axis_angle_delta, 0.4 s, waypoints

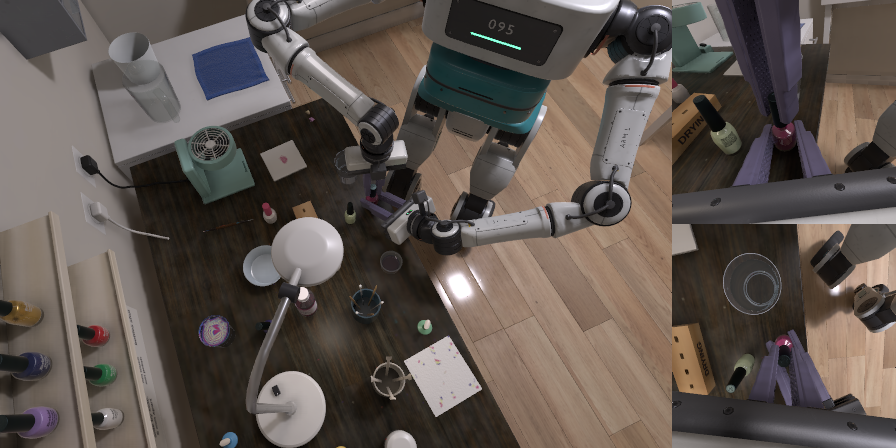R 391 -134 73, 0 0 -100, -57 82 0, 16. L 390 -137 17, -29 -82 -50, -94 34 0, 31. Base. Camera 859 44 994, -34 -22 -91, -46 89 -4

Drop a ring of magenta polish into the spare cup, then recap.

right position: 0.0 0.0 0.7; rotation: -0.09 0.08 -0.99 0.1; gripper: 1.0
left position: 0.0 0.0 0.0; gripper: 2.1
base: 0.0 0.0 0.0
